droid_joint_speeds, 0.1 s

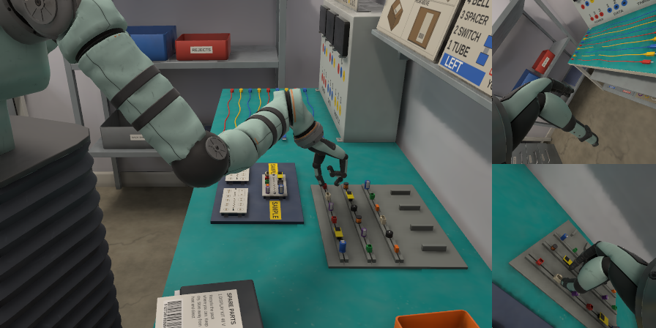R joints 3 38 11 90 32 -93 91, 388 -573 58, 0 0 -100, 35 -94 0, 11, tips 13 22 104, 13 55 105, 5 37 63. L joints 49 13 -21 96 53 -123 78, 554 82 255, 0 0 -100, -100 0 0, 81, tips 13 10 103, 18 -89 104, 3 -89 105. Torso joints 308. Base. Camera -493 -743 511, 84 35 -42, 38 -92 -2

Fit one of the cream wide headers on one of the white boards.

[0.00, -0.01, -0.02, -0.04, -0.03, 0.05, 0.00, 0.86, 0.000, 0.000, 0.000, 0.000, 0.000, 0.000, 0.000, 0.000, 0.000, 0.00, 0.00, 0.00, 0.00, 0.00, 0.00, 0.00, 0.00, 0.000, 0.000, 0.000, 0.000, 0.000, 0.000, 0.000, 0.000, 0.000, 0.000, 0.000, 0.000, 0.00]
